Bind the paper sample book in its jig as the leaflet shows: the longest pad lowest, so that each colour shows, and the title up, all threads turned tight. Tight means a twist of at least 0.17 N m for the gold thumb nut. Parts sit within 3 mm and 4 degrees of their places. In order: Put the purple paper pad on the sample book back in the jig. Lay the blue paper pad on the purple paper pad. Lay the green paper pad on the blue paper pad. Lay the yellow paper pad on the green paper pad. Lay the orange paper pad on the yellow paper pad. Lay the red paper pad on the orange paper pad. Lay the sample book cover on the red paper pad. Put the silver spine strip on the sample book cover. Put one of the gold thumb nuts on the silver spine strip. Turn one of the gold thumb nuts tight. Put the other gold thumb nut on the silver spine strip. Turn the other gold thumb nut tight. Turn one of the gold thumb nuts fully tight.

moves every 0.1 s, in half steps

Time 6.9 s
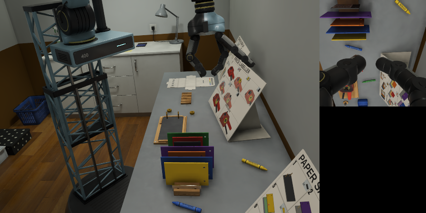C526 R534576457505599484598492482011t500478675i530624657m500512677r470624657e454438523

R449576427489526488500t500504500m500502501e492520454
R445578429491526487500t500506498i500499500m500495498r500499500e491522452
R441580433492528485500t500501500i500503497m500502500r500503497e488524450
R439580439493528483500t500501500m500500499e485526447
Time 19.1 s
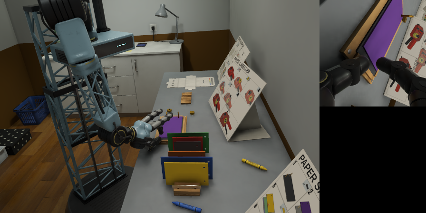C526 R485663507558549565535413535010t500482674i530606671m500515678r470604673e430515455

R470438495525532511500t500498501i500504498m500501500r500506496e443462496
R468430494531538513500i500511493r500508494e443458498
R475444483534540513500t500500501i500513490r500514489e446470498
R486464467534540513500i500508494r500512491e453488496
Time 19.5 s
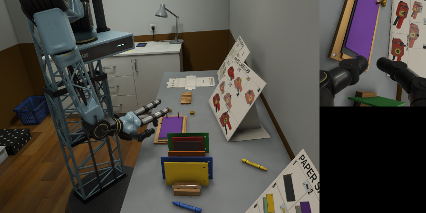C526 R479650504571542557550413503012t500481675i530614666m500516678r470610669e418506455

R494478452534540513500i500505496r500511492e457500495
R497488442534540513500i500505496r500508494e466504494
R499490441534540513500i500505496r500505496e471504496
R500490442534540513500i500505496r500505496e470500498
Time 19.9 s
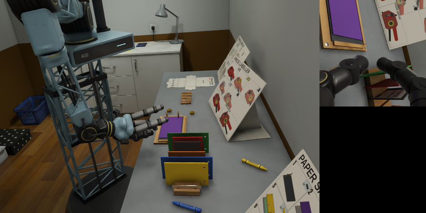C526 R479647491581538544554423466012t500481676i530619662m500516678r470618663e411506454

R500490442531542513500i500505496r500506495
R499490441531542513500i500505496r500506495
R499490441532540515500
R500490442532540515500
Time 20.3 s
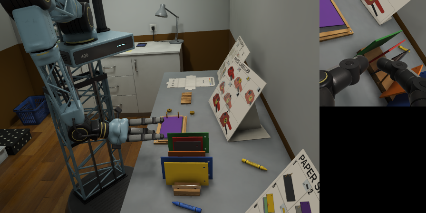C526 R479645478588538528546442433012t500481676i530623658m500516678r470624658e406503454

R500490442531542513500i500502498
R499488441531542513500
R500488442531540513500
R501488440529540515500
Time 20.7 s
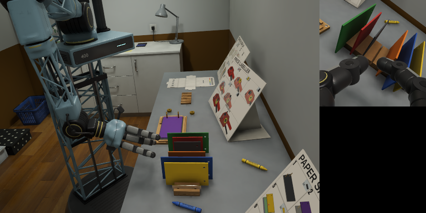C526 R479643464590543510527465410012t500481676i530623659m500516678r470625657e403498456

R501488440531540516500e494464513
R501488440532542515500
R504490443529542515500
R513506458529538515500
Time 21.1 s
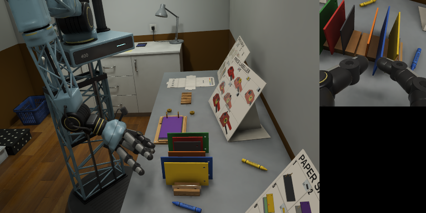C526 R479641451585552495500490400012t500481676i530623659m500516678r470625657e403490459

R518518473525534514500
R513516488515522507500
hold
hold
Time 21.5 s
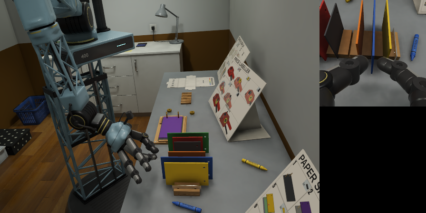C526 R481644449582557490488500401012t500481676i530623659m500516678r470625657e406490459

R500500500499500502500
hold
R503502500
R514512499
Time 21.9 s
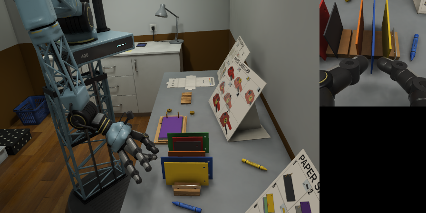C526 R482644448581557490488500401012t500481676i530623659m500516678r470625657e407489459

R528522495
R534526495
R531520495
R517512499
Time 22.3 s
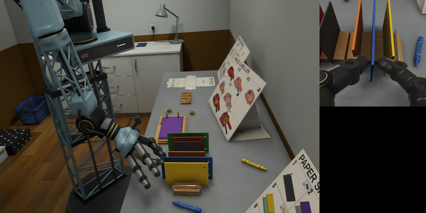C526 R488649448581557490488500401012t500481676i530623659m500516678r470625657e411495457

hold
R500498500
hold
hold
hold
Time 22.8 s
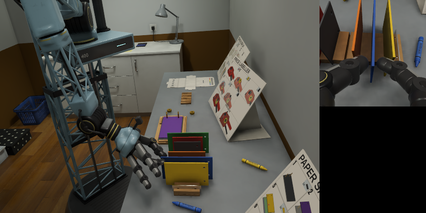C526 R488649448581557490488500401012t500481676i530623659m500516678r470625657e411495457

Rt500503500i500502498m500497500
Rt500504500m500496500
Rt500504500m500496500
Rt500504500m500495500
Rt500504500m500495500
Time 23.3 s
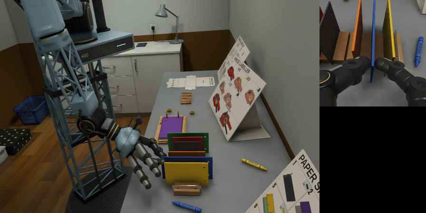C526 R488649448581557490488500401003t500485676i530622659m500512678r470625657e411495457

Rt500504500m500495500
Rt500504498i500502498m500493497
Rt500513494i500499501m500479489r500496503
Rt500521489i500495504m500467480r500493506
Rt500523487i500492506m500465478r500493506
R500494500t500523488i500491507r500492506
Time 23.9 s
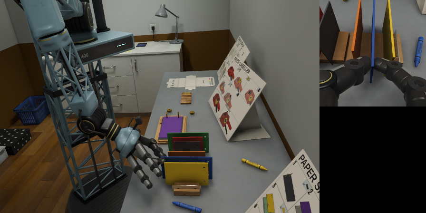C526 R488649447581557490488500401000t500488675i530617664m500509677r470619662e411495457

R500482500i500492506m500465479r500492506
R500456500498498499500i500492505r500492506
R499420502495494496500i500496503r500492505
R499394502492492493500i500497502r500492505
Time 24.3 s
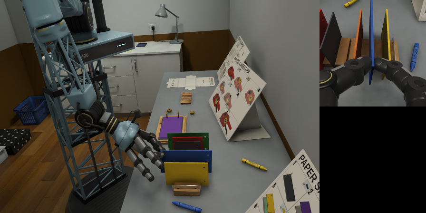C526 R488639447582556490489498401000t500488675i530608670m500509677r470610669e410486461

R499388502491490492500i500496502r500494504
R501408514485484487500i500499501r500493504
R500440534476476479500i500499501r500495502
R496472547470470474500i500497501r500498501
